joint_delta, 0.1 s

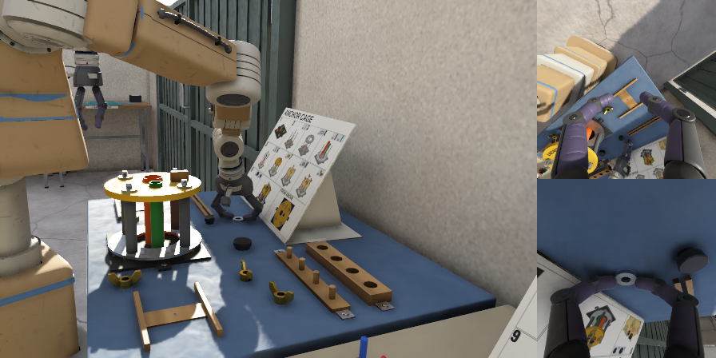R joints 77 3 -108 59 -45 -13 22, 519 -48 1, 34 22 -91, -54 84 0, 23, tips 0 -21 130, 0 19 130. L joints 129 47 -118 130 -74 20 20, 307 301 221, 0 0 -100, 86 50 0, 38, tips 0 28 146, 0 -27 146. Torso joints 548. Base. Camera -174 -821 367, 70 68 -24, 70 -71 3

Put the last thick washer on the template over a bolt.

R507505505514491496507484t500502499i500496498 L500500500500500500500501t500500500i500500500 B500500500
